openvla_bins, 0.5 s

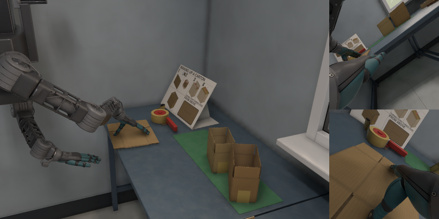R -198 146 1735, -10 92 39, 94 -4 33, 96, tips 30 -28 116, 25 144 96, 4 155 100, -18 145 97. L -405 305 1503, 27 84 48, -90 39 -17, 30, tips 55 -104 75, 27 -144 97, 5 -154 102, -18 -145 97. Base. Camera 1652, 1 -91 -41

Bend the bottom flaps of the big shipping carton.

147 151 77 126 130 130 255 128 130 130 127 125 131 127 121 134 128 128 128 128 128 128 128 128 128 80 128 128 128 128 128 128 128 128 128 128 128 128 128 128 128
